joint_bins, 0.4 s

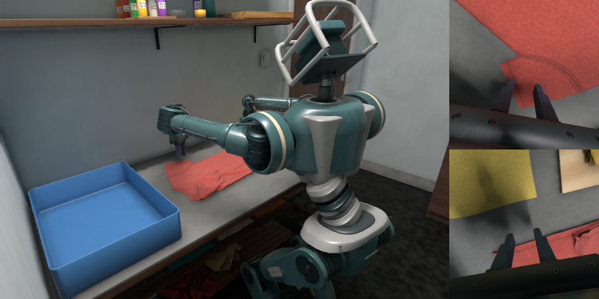R joints 82 19 -80 65 -98 97 -52, 559 -113 44, -6 -2 -100, -99 -14 6, 34. L joints 99 34 -111 65 -77 80 -111, 584 267 53, -1 1 -100, -66 75 1, 34. Torso joints 279. Base. Camera -517 669 570, 80 -46 -40, -51 -86 -4

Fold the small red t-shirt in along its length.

130 114 127 106 127 127 117 79 125 126 127 114 131 129 167 78 128 128 128 128
